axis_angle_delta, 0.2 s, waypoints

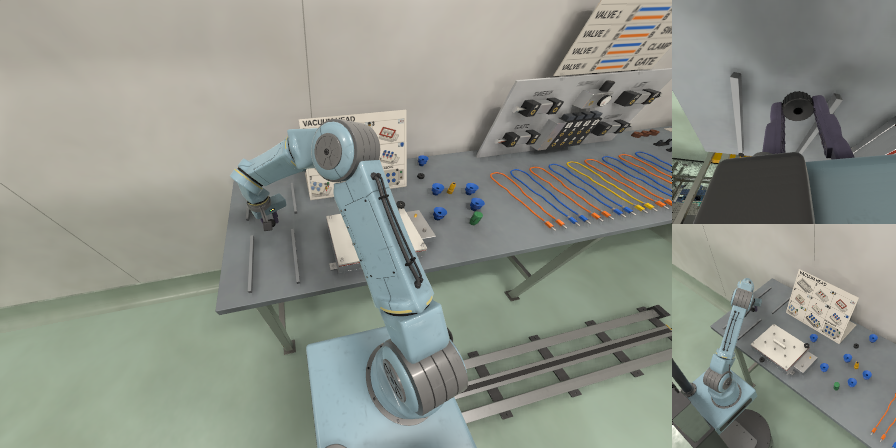R 553 292 60, 0 0 -100, 43 -90 0, 29. Base. Camera 17 168 625, 65 -14 -75, -21 -98 0

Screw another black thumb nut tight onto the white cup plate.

position: -2.9 -2.8 1.5; rotation: 0.00 0.00 1.00 15.5; gripper: 1.9
base: 0.0 0.0 0.0
